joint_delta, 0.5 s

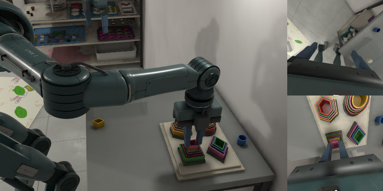R joints 35 89 -42 77 -89 83 -72, 357 -624 78, -1 -1 -100, 86 -50 0, 23. L joints 103 12 -95 84 -77 89 -109, 466 -5 188, 0 0 -100, 0 -100 0, 110. Torso joints 374. Base. Camera -98 -948 612, 53 62 -58, 76 -65 0

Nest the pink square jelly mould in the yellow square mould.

R491497493498501483500496 B500500500
